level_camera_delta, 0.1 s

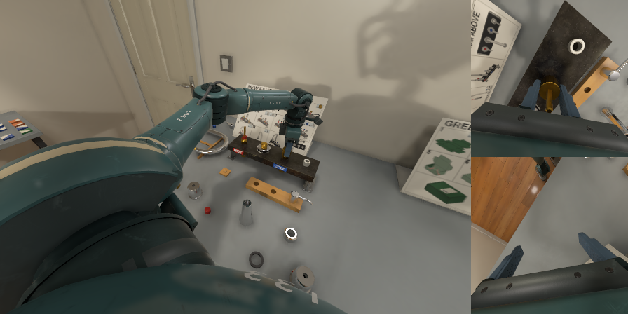R 494 139 -47, 0 100 1, -31 -1 95, 110. L 210 406 524, 1 100 0, -22 0 -97, 36. Base. Head 47 40. Camera 533, 0 64 76, 100 0 0

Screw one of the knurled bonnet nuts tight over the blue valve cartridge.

R500500500 L500499500500555500492 B500500500 E499500
